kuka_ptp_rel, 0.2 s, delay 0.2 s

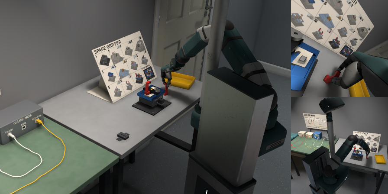R joints -83 52 84 7 -5, 136 674 71, 6 0 -100, 6 100 0, 10, tips 15 29 124, 15 64 126, 6 45 63. Torso joints 697. Base. Camera -1063 -760 1017, 52 70 -49, 82 -57 6

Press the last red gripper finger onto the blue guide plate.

PTP_REL {A1 -0.40, A2 -0.19, A3 1.15, A4 -2.32, A5 -7.91}
GRIP(0.0)
